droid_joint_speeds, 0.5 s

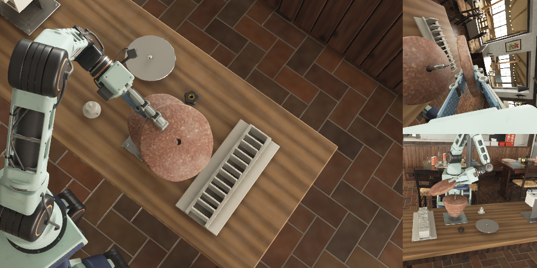R joints -29 32 11 118 -60 88 -114, 415 11 277, 19 -91 -37, 7 -37 93, 22. Torso joints 405. Base. Camera 116 -355 1563, 27 20 -94, 77 -64 8

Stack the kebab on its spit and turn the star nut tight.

[-0.36, 0.22, 0.02, 0.19, -0.32, 0.22, 0.33, 0.88, 0.000, 0.000, 0.000, 0.000]
